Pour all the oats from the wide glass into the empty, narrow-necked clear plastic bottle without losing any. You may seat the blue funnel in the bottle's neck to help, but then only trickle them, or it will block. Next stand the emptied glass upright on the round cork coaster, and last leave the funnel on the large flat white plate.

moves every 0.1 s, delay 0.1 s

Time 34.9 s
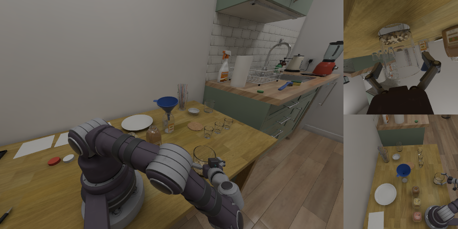C528 R531586324498545589400500498092e500537278

hold
hold
hold
hold
hold
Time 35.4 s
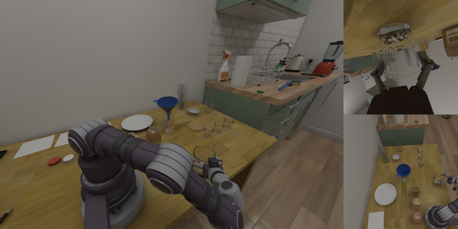C528 R531586324498545589400500498077e500537278

hold
hold
hold
R500494500
R500486501
R500474502
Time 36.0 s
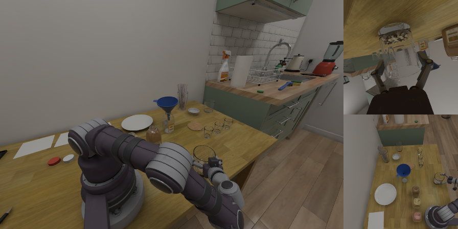C528 R531584324498546589400500498077e500535278

R500464505
R499454511500499500500
R498448519500498500500
R496446527501497500500
R494447534501496500500
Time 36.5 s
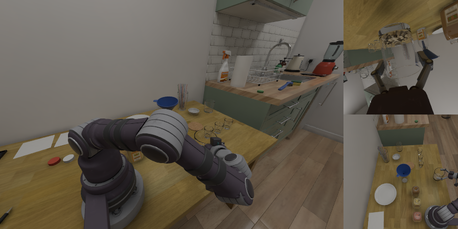C528 R531564330497546589400500496077e497520281

R492449539500496499500
R491450541500495498500
R490452543499495494500
R489454545498495490500
R489457546496495483500
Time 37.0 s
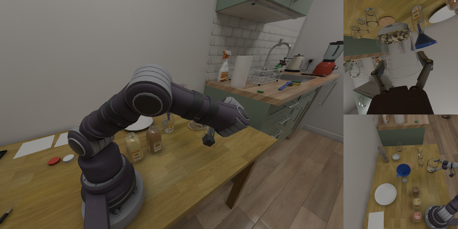C528 R527543349493548587401506489077e493508290

R488461547495494477500
R487468547494494471500
R486475547494494467500
R484483546494494464500
R481490545495494463500
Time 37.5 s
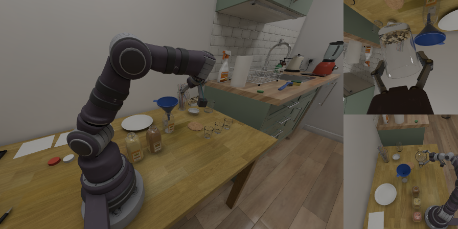C528 R521529370508556582414545477077e482498302

R479497542495494463500
R478502537495495464500
R480504529495496466500
R483505521496496469500
R488506513497497475500
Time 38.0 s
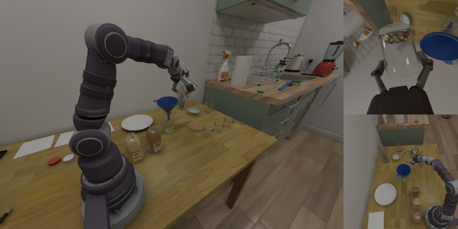C528 R511530386531551580450580468077e472495309

R492506507498499480500
R496504503499500486500
R498502500499500491500
hold
R500500500
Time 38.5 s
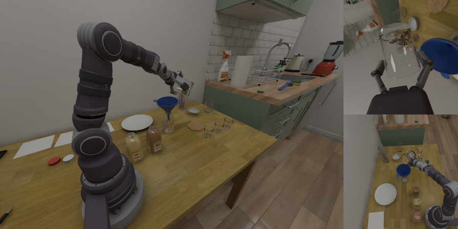C528 R509531388540546580467588465077e469494310

R500500500500500499500
hold
hold
hold
hold
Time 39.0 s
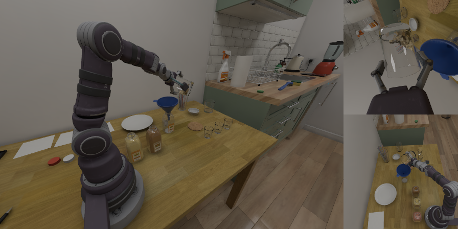C528 R509532388540546580468588465077e469494310

hold
R498502502499501493500
R496505504498503485500
R493507504498502480500
R493507502498501479500
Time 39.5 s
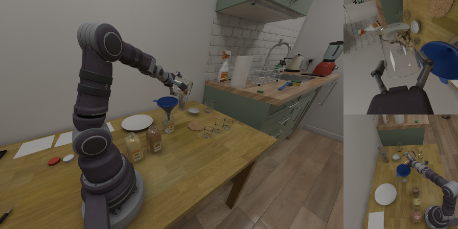C528 R508533389548541578480591464077e469494312

R493506501498500479500
R493505501498500480500
R492503501498500480500
R491501501498500481500
R489500501498500486500
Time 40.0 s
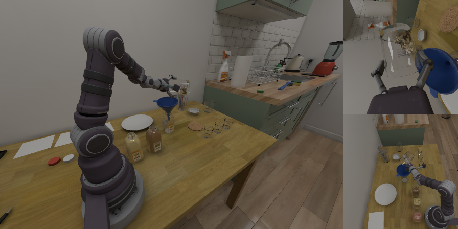C528 R505535389559527577508592462077e468496316

R490500501
R504500499500500497500
R517499498
R504499500
R484499502
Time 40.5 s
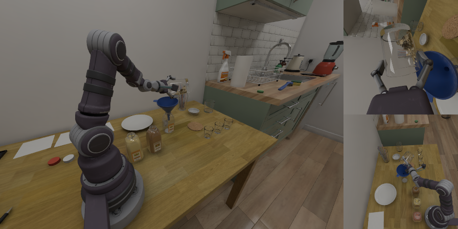C528 R506535389560523576514591461077e469496317

R493500501
R513500499
R507500499
R487499500
R493499500
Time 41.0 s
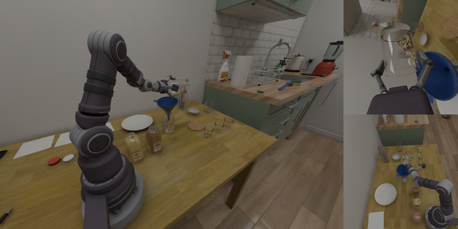C528 R504535389560523576514591461077e468496317

R513499499500500499500
R506499499
R487499501
R493499501
R513499499
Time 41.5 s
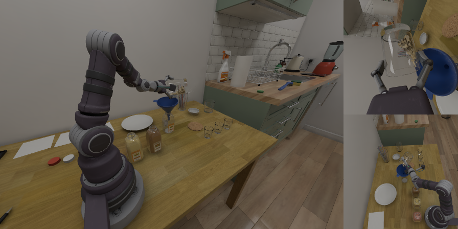C528 R502535389560523576515591461077e467496318

R506500499
R487500500500500499500
R494499500
R514499499
R506499500
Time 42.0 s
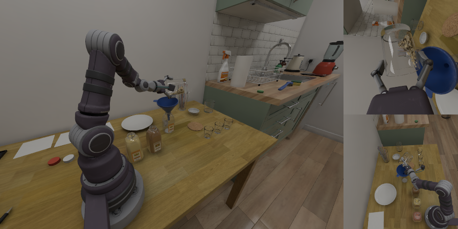C528 R504535389560523576515591461077e468496317

R486499501
R493499500
R514500499
R507500499500500499500
R487499501
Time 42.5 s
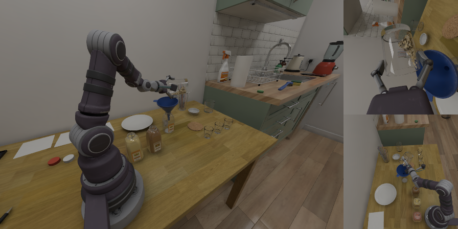C528 R506535389560523576515591461077e468496317

R493499501
R513499499
R506500499
R486499501
R490499501
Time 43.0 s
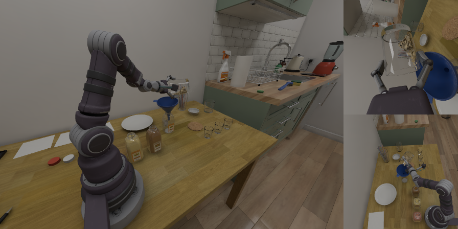C528 R503535389560523576516591461077e468496318

R509499499500500499500
R513499498
R503499499
R495499500
hold
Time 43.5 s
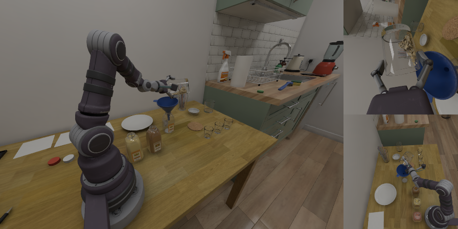C528 R504535389561522576516590461077e468496317

hold
hold
hold
hold
hold
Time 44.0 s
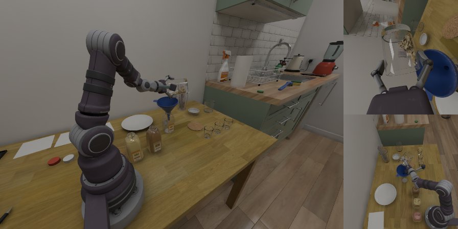C528 R504535389561522576516590461077e468496318

R495500501
R493500501
R505499500
R517499498
R504499499
